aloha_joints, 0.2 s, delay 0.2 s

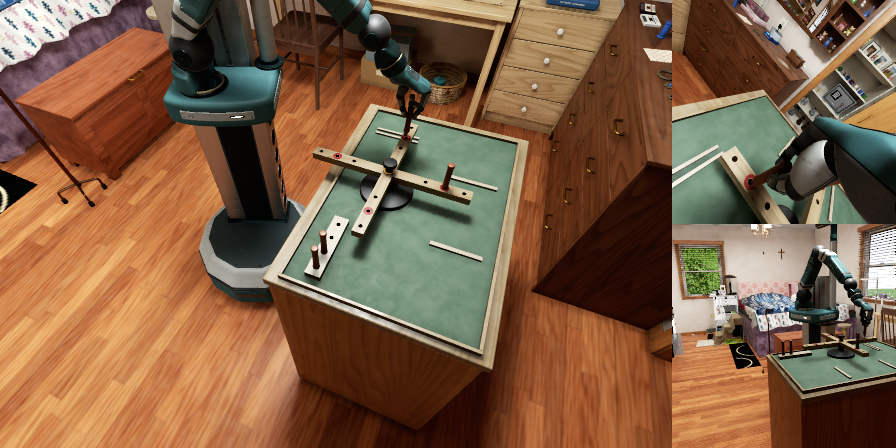R joints -78 27 104 13 -2, 168 584 169, 2 0 -100, 18 98 0, 4, tips 15 32 124, 16 58 126, 7 44 63. Torso joints 650. Base. Camera 1004 405 767, -61 -2 -79, -2 100 -1
[-1.364, 0.468, 1.809, 0.219, -0.032, 0.04, 0.015, 0.032, 0.124, 0.016, 0.058, 0.126, 0.007, 0.044, 0.063, 0.650, 0.000, 0.000, 0.000]

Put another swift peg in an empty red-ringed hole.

[-1.365, 0.473, 1.812, 0.207, -0.029, 0.00, 0.016, 0.048, 0.119, 0.018, 0.043, 0.120, 0.006, 0.044, 0.063, 0.650, 0.000, 0.000, 0.000]
